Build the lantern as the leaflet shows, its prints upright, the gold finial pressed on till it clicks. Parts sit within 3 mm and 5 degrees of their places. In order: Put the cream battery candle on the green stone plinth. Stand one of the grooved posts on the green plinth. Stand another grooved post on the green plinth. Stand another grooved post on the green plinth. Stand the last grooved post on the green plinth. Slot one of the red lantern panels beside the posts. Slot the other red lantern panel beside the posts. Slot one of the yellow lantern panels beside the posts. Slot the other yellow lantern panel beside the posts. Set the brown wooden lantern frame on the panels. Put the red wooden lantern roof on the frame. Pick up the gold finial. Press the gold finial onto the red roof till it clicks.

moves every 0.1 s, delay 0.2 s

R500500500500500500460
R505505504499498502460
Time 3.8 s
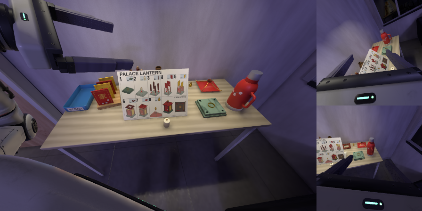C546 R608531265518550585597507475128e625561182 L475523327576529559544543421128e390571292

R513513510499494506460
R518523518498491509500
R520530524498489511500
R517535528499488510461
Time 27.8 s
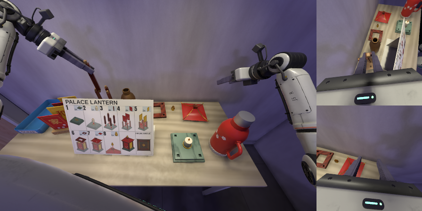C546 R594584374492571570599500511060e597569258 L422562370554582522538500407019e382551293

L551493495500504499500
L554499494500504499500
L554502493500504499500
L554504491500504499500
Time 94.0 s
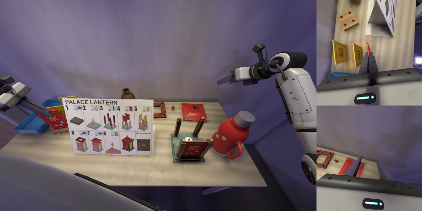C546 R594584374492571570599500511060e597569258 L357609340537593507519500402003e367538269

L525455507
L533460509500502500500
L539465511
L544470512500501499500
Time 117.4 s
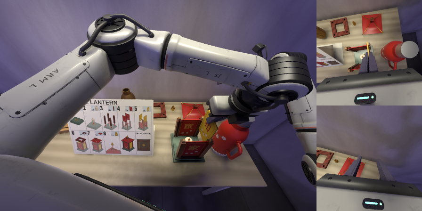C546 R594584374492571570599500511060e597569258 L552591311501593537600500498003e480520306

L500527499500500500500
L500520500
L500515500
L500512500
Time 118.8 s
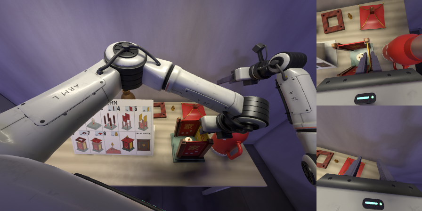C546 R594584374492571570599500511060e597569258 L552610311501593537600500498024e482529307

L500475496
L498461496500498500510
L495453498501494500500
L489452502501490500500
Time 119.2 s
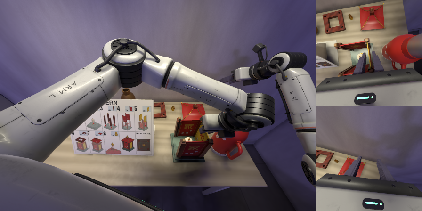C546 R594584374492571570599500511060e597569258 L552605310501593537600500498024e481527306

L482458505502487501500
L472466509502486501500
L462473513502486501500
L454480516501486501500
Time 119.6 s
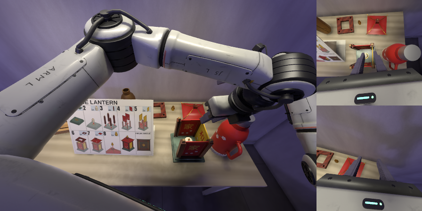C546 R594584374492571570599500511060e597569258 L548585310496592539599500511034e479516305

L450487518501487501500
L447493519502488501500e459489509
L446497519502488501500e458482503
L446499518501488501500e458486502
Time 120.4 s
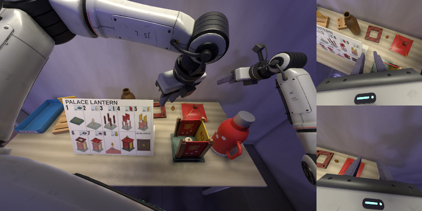C546 R594584374492571570599500511060e597569258 L505575326480590538588499548034e445505312

L447500518501488501500
L447500518501488501500
L446500518501488502500
L447501517501488502500e464505489
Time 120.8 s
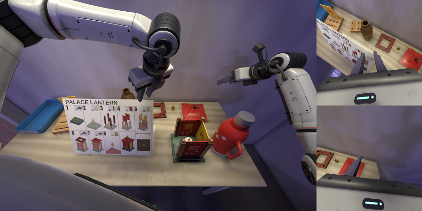C546 R594584374492571570599500511060e597569258 L482575334472589535578499563034e426507312

L447500517501488502500
L447500517501489502500
L447500518501489502500
L447500518501488502500
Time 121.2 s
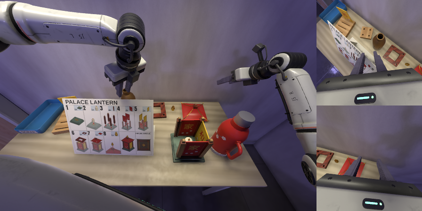C546 R594584374492571570599500511060e597569258 L458575343464588531565500576034e409510308

L447500517501488502500
L447501517501488502500e478507486
L447500517502488502500
L447500517502489502500
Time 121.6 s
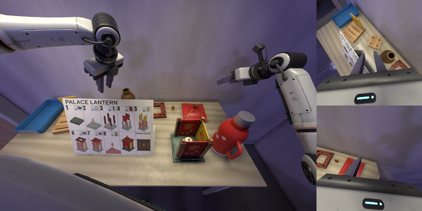C546 R594584374492571570599500511060e597569258 L435576351458587524550500586034e396516302

L447500517501489502500
L448500517500488502500
L448500517501488502500
L448501518501488503500e497502497
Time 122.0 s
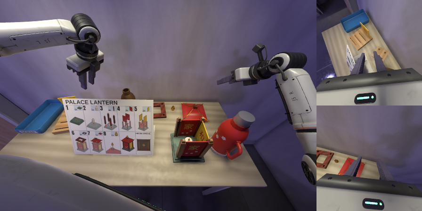C546 R594584374492571570599500511060e597569258 L411576359452586518534500594034e388520297

L447502518501489503500
L449504518501489502500
L450510517501487502500
L454517516501487503500
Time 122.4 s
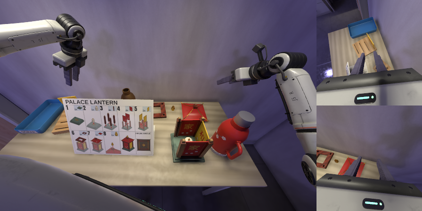C546 R594584374492571570599500511060e597569258 L388576367447584508516500599034e386521296

L459524514500487503500
L467532511500487502500
L476540509501488502500
L485542506501491502500
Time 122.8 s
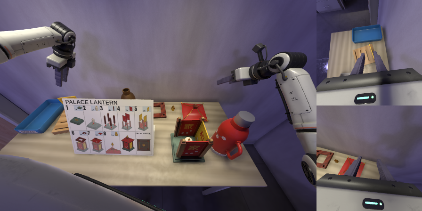C546 R594584374492571570599500511060e597569258 L367583373444583497496501600034e392525301

L492539504501495501500
L497527503501498501500
L500512502
hold
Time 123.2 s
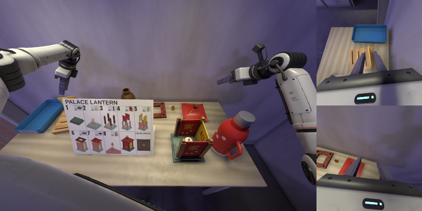C546 R594584374492571570599500511060e597569258 L359600375444582489481501598034e400534309

hold
hold
L497510501
L494520501
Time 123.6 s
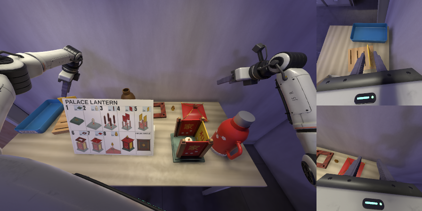C546 R594584374492571570599500511060e597569258 L359603376443581489481500598034e401536309

L494523501
L494520501
L495516501
L497512501
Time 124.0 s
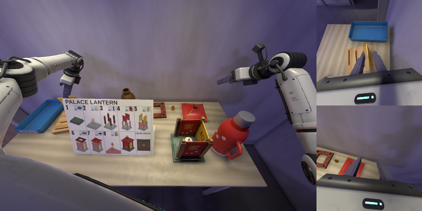C546 R594584374492571570599500511060e597569258 L357610376443581489481500598034e403540310

L498507500
hold
hold
L500499500500500500466
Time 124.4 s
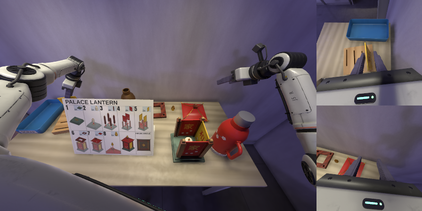C546 R594584374492571570599500511060e597569258 L355616376443581489481500598034e406544312

hold
hold
hold
hold
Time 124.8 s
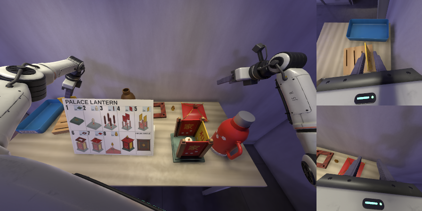C546 R594584374492571570599500511060e597569258 L355616376443581489481500598021e405544311

hold
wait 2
L500487500
L500473500
L502462501500504500500
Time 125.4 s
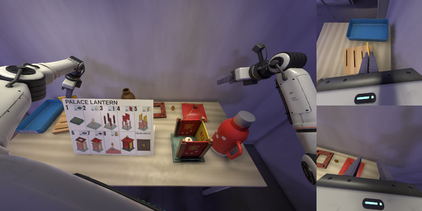C546 R594584374492571570599500511060e597569258 L355615376443581489481500598003e405544311

L505456501500508500500
L510451501500510500500
L515450501500512500500
L523453501500513500500
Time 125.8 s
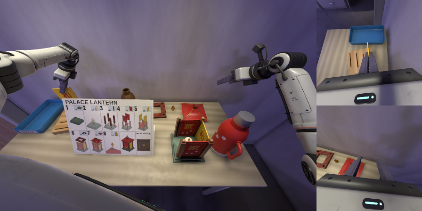C546 R594584374492571570599500511060e597569258 L357598377442581494489500599003e398534307

L530457500499513500500e491479488
L538463501499513500500
L544469501500512500500
L547475500500512500500
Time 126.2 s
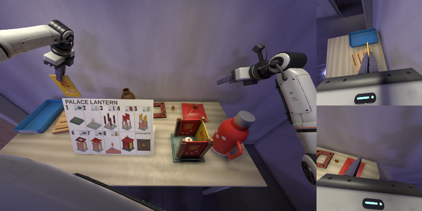C546 R594584374492571570599500511060e597569258 L368577377442581506509500600003e391524300

L550480500499511500500
L552484500499511499500
L553486500500511499500
L553487499500510500500e515487507
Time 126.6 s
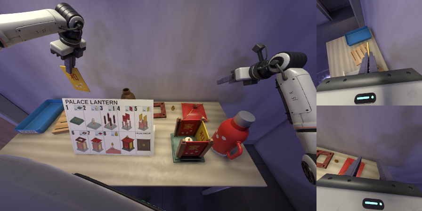C546 R594584374492571570599500511060e597569259 L389567377444581516527500596003e392518300

L553487498500510500500
L553487496499511500500
L552487495499511499500
L552487493500511499500
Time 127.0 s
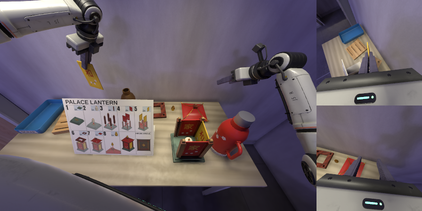C546 R594584374492571570599500511060e597569258 L413561375447581525542500591003e398514302

L551486490500511500500e518486504
L551486488500511500500e521478501
L551486486500511500500e521479500
L550486483500511500500e521479498
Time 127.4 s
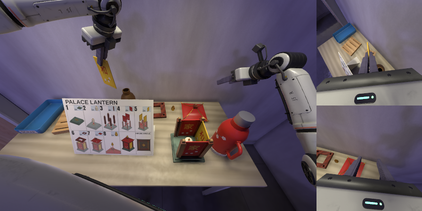C546 R594584374492571570599500511060e597569258 L436555371452581533557500582003e406509305

L549487481499511499500e522478496
L548486479499512499500e522479495
L547486477500512500500e522478492
L545486475500511500500e523479492
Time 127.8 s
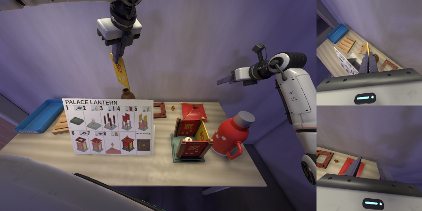C546 R594584374492571570599500511060e597569258 L460548362460581542572500569003e418496304

L544486473500510500500e522484494
L544487471500511499500e522482491
L543487469500511499500e523479486
L542486467499511500500e523482486
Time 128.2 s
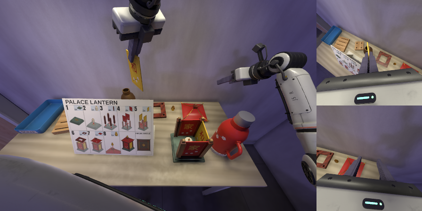C546 R594584374492571570599500511060e597569258 L477543351466581548582500558003e426490301

L541487466499511500500e523487489
L540488467500511500500
L540489467500511500500
L540494466500512500500
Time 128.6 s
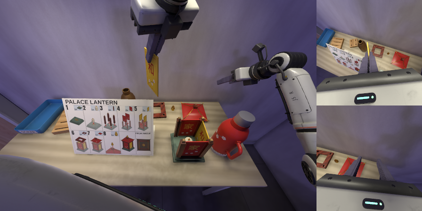C546 R594584374492571570599500511060e597569258 L498536335476581553591500541003e439481294

L540500467500513499500
L536508471499513499500
L530517475499513500500
L525528480500513500500
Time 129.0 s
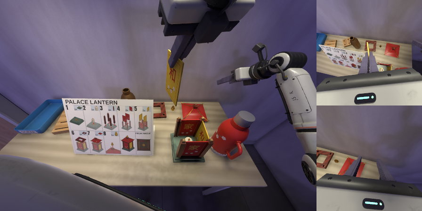C546 R594584374492571570599500511060e597569259 L513535321485581556597500526003e447479291

L520536484500513500500
L514544489500512500500e508509509
L509549494499509499500e508511510
L505544497499506499500
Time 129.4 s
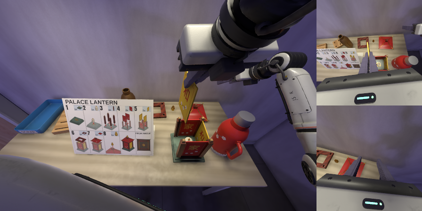C546 R594584374492571570599500511060e597569259 L523549313496581558600500506003e454481292

L502533498
L500518499
hold
hold
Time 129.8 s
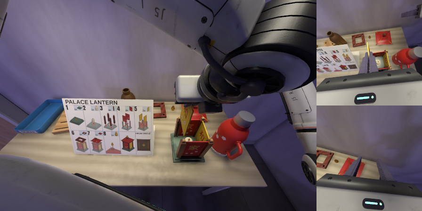C546 R594584374492571570599500511060e597569258 L525566311501581558600500499003e457485296

hold
L500500500
L500501500
L501502500
L501503500
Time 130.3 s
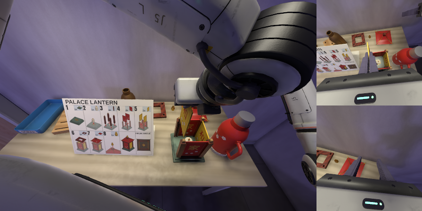C546 R594584374492571570599500511060e597569258 L525566312501581558600500499003e458486296

L500504500
L500505500
L500505500
L500505499
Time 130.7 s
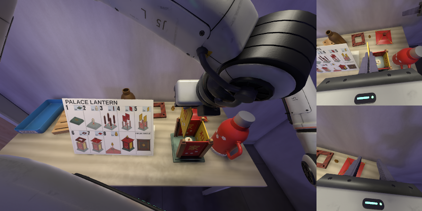C546 R594584374492571570599500511060e597569258 L525568312501581558600500499003e458486297

L500505499
L500505500
L500505500
L500505500
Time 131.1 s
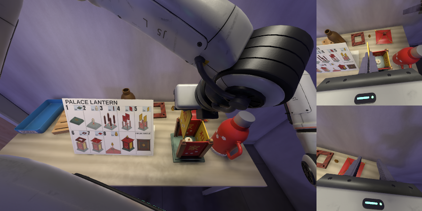C546 R594584374492571570599500511060e597569258 L525570311501581558600500499003e459487297

L500505500
L500505500
L500505500
hold
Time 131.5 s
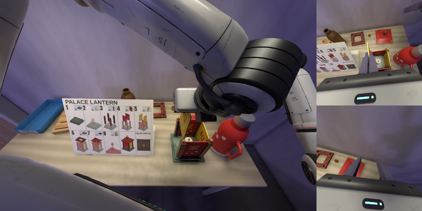C546 R594584374492571570599500511060e597569258 L525572311501581558600500499003e460488298

hold
hold
L500512500
L500525500
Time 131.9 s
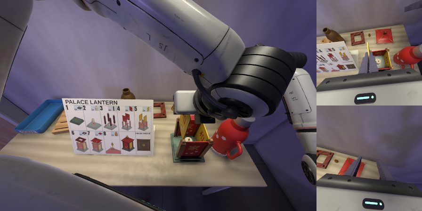C546 R594584374492571570599500511060e597569258 L525574311501581558600500499003e461489298

L500532500
L500533500
L500533500
L500533500
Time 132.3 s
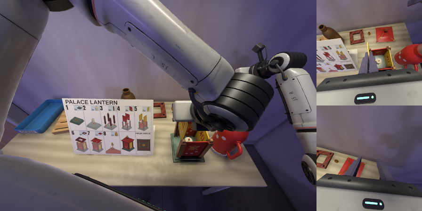C546 R594584374492571570599500511060e597569258 L525583312501581558600500499003e464492299

L500534500e515515503
L500532500
L500526499
L500520499
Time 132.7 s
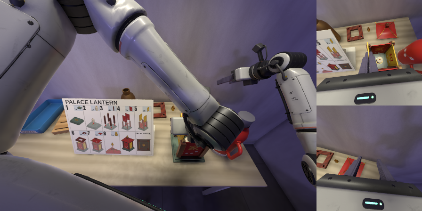C546 R594584374492571570599500511060e597569258 L525598312501581558600500499003e471499302

L500515500
L500511500
L500506500
hold
